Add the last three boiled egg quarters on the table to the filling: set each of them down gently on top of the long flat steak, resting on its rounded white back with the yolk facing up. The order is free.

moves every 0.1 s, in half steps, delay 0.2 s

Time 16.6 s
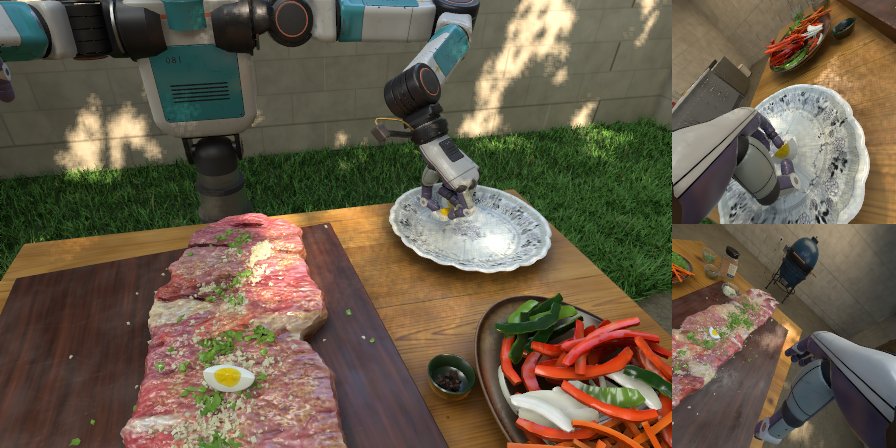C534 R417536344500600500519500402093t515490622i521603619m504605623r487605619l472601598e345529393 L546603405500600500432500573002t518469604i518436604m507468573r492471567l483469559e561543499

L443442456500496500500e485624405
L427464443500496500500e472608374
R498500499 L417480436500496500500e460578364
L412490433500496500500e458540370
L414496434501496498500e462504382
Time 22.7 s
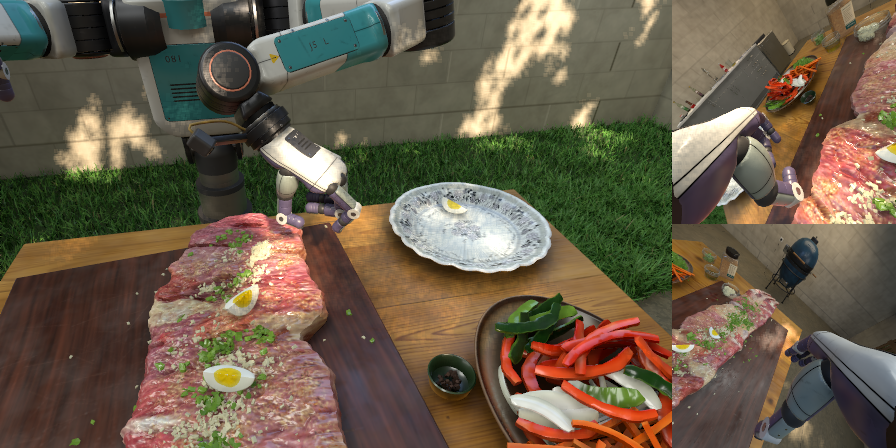C534 R417536344500600500519500402093t515490622i521603619m504605623r487605619l472601598e345529393 L497586369507600497404508527020t516479605i517424605m506464587r491469579l482468570e534524429

L568498563501462503500e537472552
L569498562501464503500
L569500562503464502500
L569500562501462503500
L571502563501462503500
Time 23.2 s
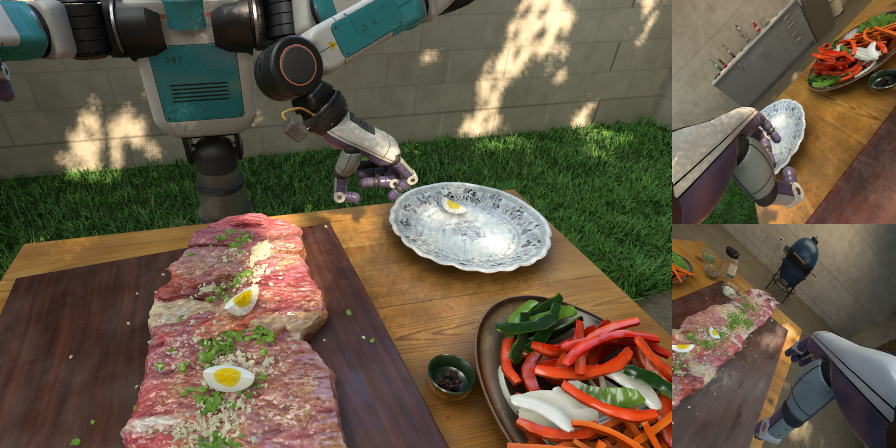C534 R417536344500600500519500402093t515490622i521603619m504605623r487605619l472601598e345529393 L517586386505600500400505492020t516479605i517424605m506464587r491469579l482468570e545519443

L571506566501464503500e538518565
L571514566501464503500e534516567
L573522567500464500500
L573534564500464500500
L568544561499468502500
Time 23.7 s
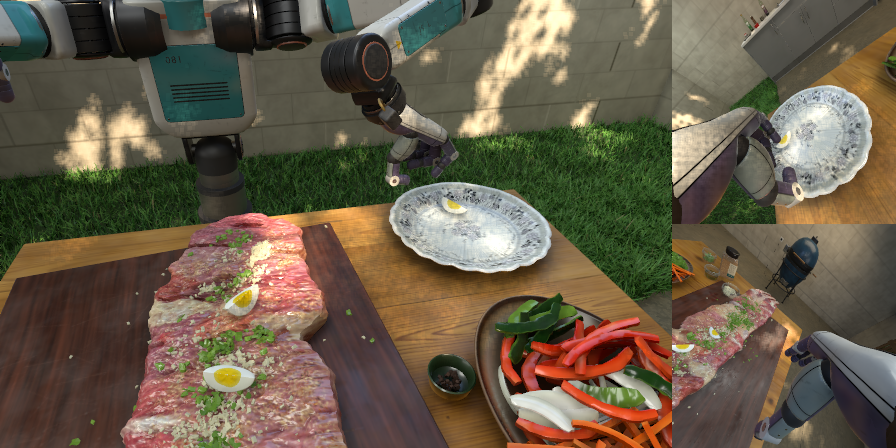C534 R417536344500600500519500402093t515490622i521603619m504605623r487605619l472601598e345529393 L537588404501600501409501458020t516479605i517424605m506464587r491469579l482468570e556525463

L556546550499474502500
L540542537500480500500
L520526521
L505508506500498500500
hold
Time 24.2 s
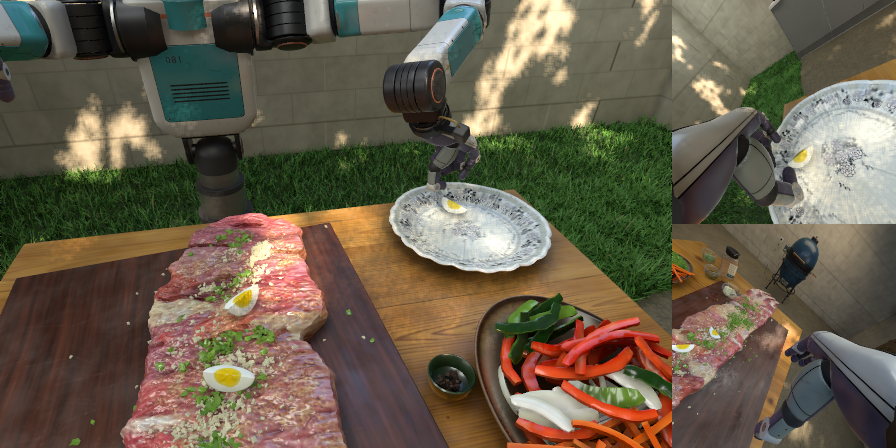C534 R417536344500600500519500402093t515490622i521603619m504605623r487605619l472601598e345529393 L552600418500600500423500436020t516479605i517424605m506464587r491469579l482468570e560533475

hold
L502498501500502500500
L506498502500504500500
hold
L500500500
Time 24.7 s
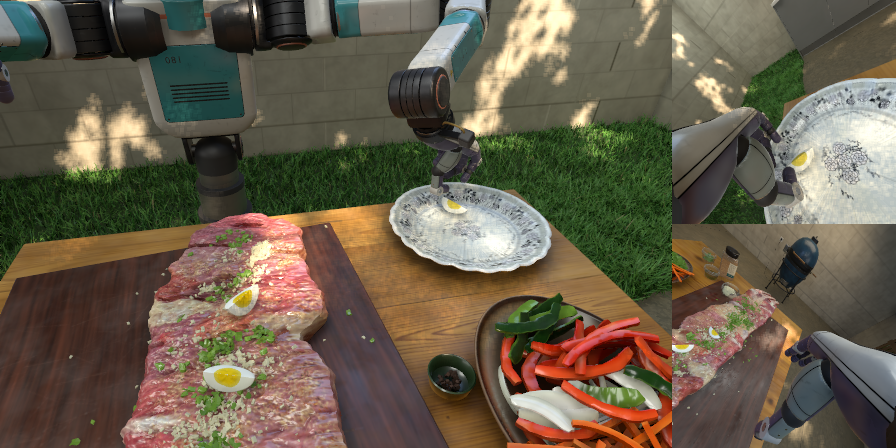C534 R417536344500600500520500402093t515490622i521603619m504605623r487605619l472601598e345529393 L552600418500600500422500437020t516479605i517424605m506464587r491469579l482468570e560533476

L499500497
L498498499
hold
hold
hold
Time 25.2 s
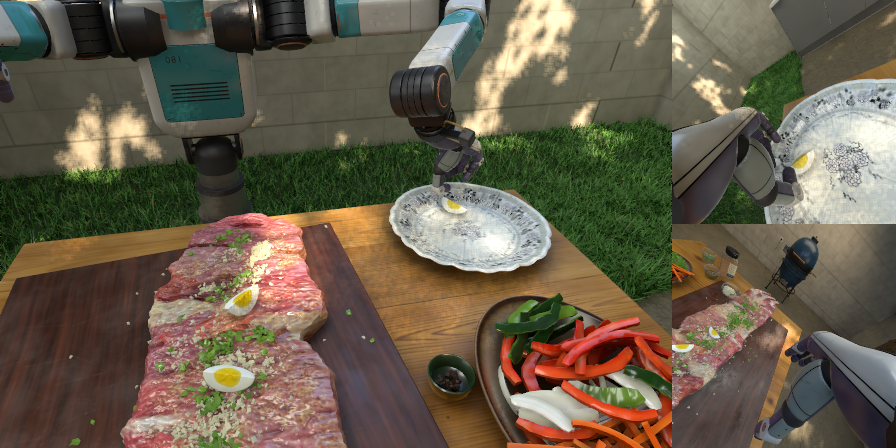C534 R417536344500600500519500402093t515490622i521603619m504605623r487605619l472601598e345529393 L553600418500600500422500438020t516479605i517424605m506464587r491469579l482468570e560533476

L501498506
hold
hold
hold
hold
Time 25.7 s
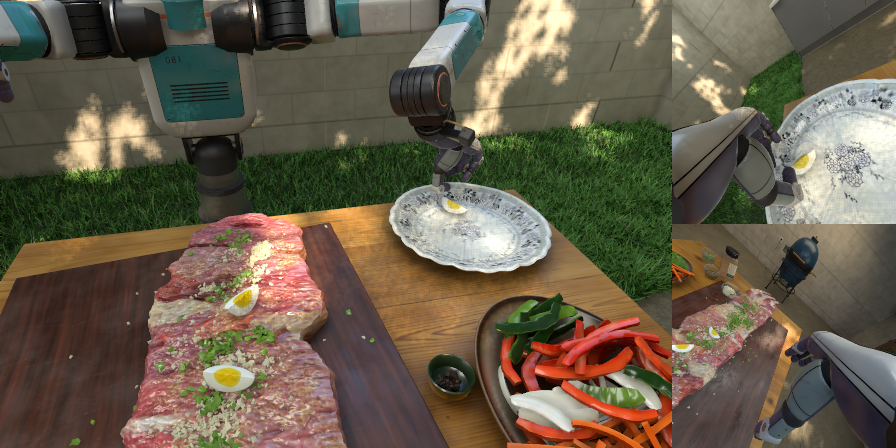C534 R417536344500600500519500402093t515490622i521603619m504605623r487605619l472601598e345529393 L553600418500600500422500438020t516479605i517424605m506464587r491469579l482468570e560533476

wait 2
L502522497500490500500
L505544493500480500500
L505548493500484500500
L501542498500490500500
L500530500
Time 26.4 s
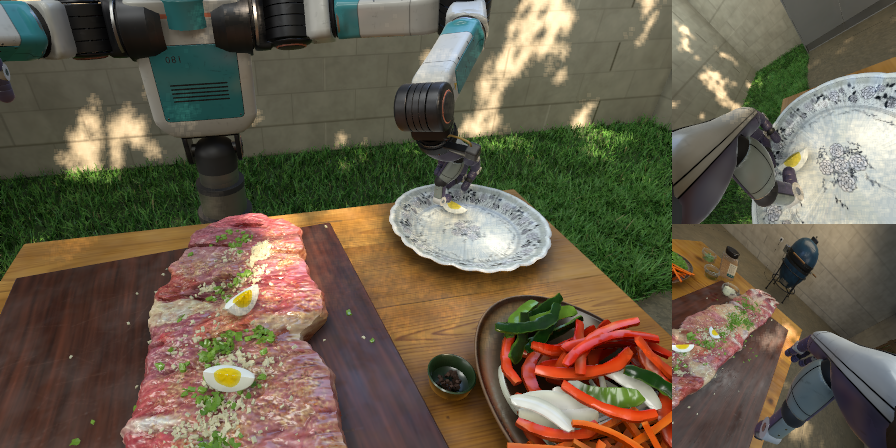C534 R417536344500600500519500402093t515490622i521603619m504605623r487605619l472601598e345529393 L554608417500600500428500430020t516479605i517424605m506464587r491469579l482468570e560535472

L500520500
hold
L499502502
hold
Li500500501
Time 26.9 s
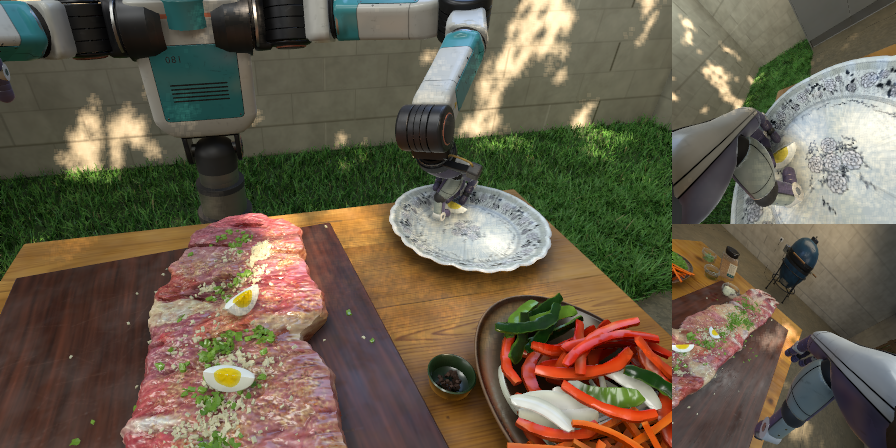C534 R417536344500600500519500402093t515490622i521603619m504605623r487605619l472601598e345529393 L554613417500600500430500429020t516479605i517425605m506464586r491469579l482468570e560536470

Lt500499500i500501501
Lt501495499i501505501
Lt501492499i501508500
Lt501490499i501510500
Lt500491500i501511500
Lt500494500i500504500
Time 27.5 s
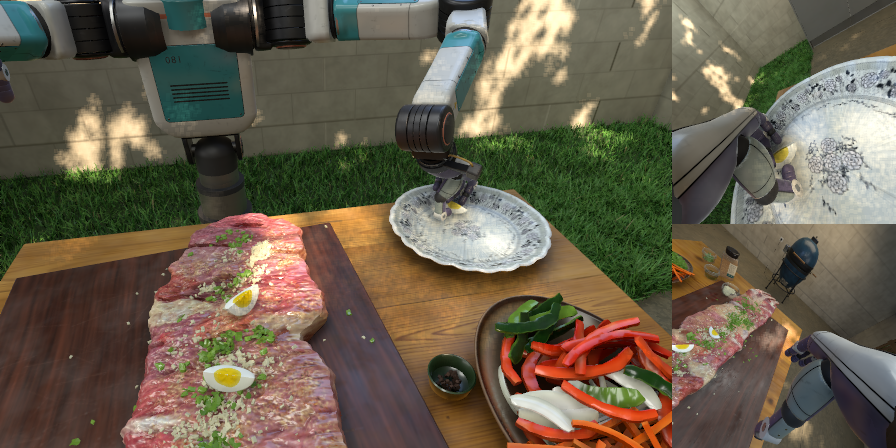C534 R417536344500600500519500402093t515490622i521603619m504605623r487605619l472601598e345529393 L554612417500600500430500429011t517473604i518430605m506464586r491469579l482468570e559536470

Lt500505499i500501499r500500499
Lt500503498i501503497m500501497r500501496l501500498
Li501503498m500502496l501501496
Lt500498499i500504499m500502496r500501496
Lt500497500m500502496r500501496l501501496
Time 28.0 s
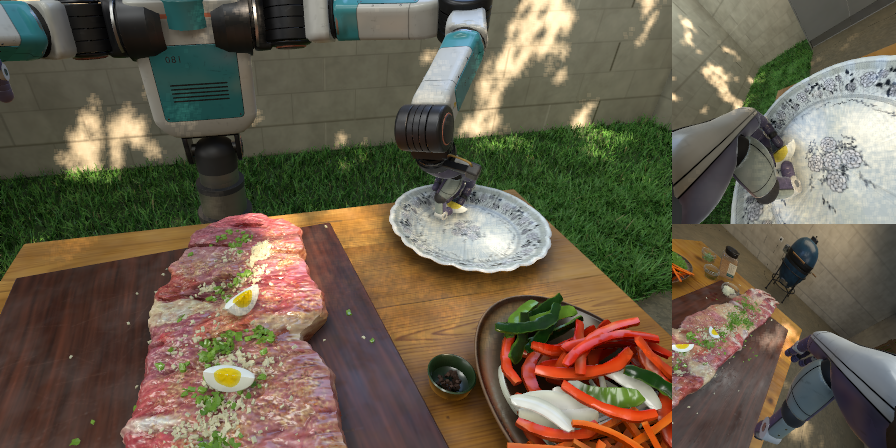C534 R417536344500600500519500402093t515490622i521603619m504605623r487605619l472601598e345529393 L553613417500600500430500429008t517473603i518435604m506465585r491469577l482468569e560536470

L500498500i500504500m500502496r500501496l501501496
Lt500497499m500501496r500501496l501500496
Lt500498499m500501496r500501496l501500497
L499494502i501504498m500500497r500501496l501500498
L501482503m500500497r500500496
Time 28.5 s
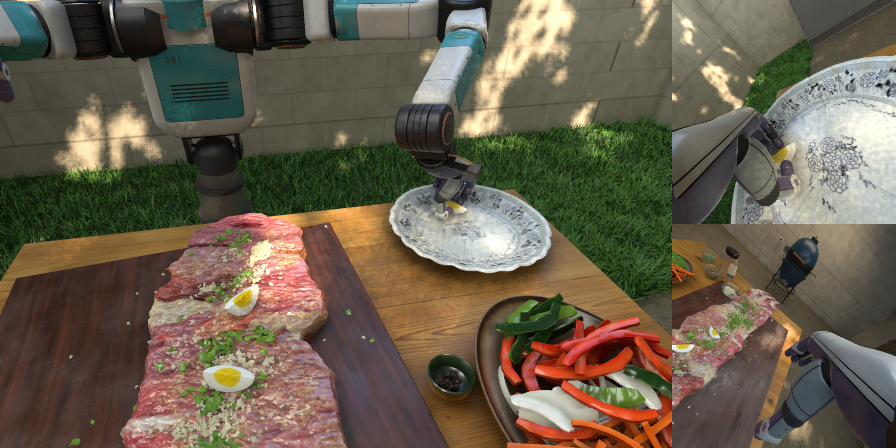C534 R417536344500600500519500402093t515490622i521603619m504605623r487605619l472601598e345529393 L553612417500600500430500429004t517471603i518436605m506467578r492471571l483469562e560536470

L502464501t500497499i501505498m500500497l500500499
L498446499500502500500i501505498m500500497r500500497l500500499
L491424496500510500500t500497499m500500497r500500496
L480412491500516500500l501500499e497472505
L453422477500520500500e492464480
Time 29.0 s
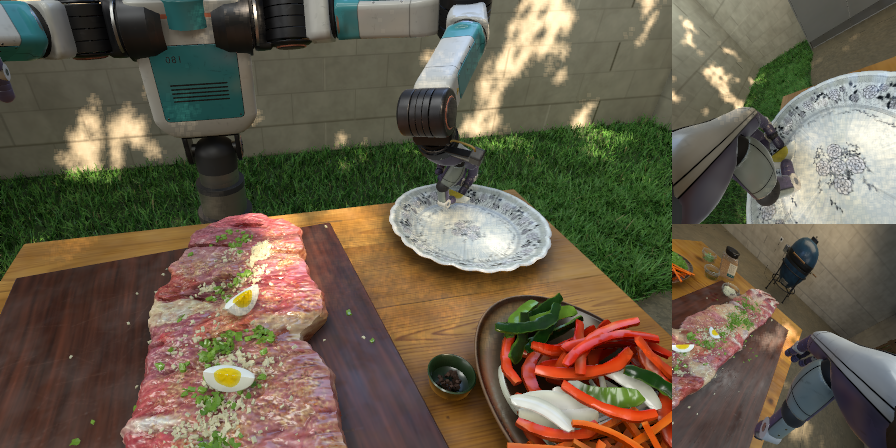C534 R417536344500600500519500402093t515490622i521603619m504605623r487605619l472601598e345529393 L553603417500600500429500430002t518470604i519437604m507467573r492471567l483469559e560534474

L427440465501524498500e484460453
L413462458501526498500e476460435
L405480455500526500500e469464425
L403494454502526501500m500500501l500500502e460460420
L403498454502528501500e450456417
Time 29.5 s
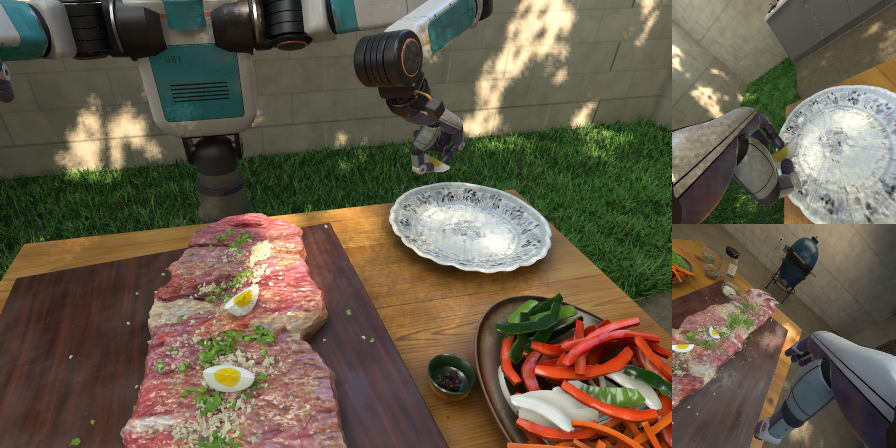C534 R417536344500600500519500402093t515490622i521603619m504605623r487605619l472601598e345529393 L536586408501600500415500447002t518469605i519437604m507467572r492471566l483469558e555523460

L403498454499528502500e448464423
L403498454499528502500e440466425
L403500454499528502500e431464427
L403498454499528502500e430470433
L403498454499528502500
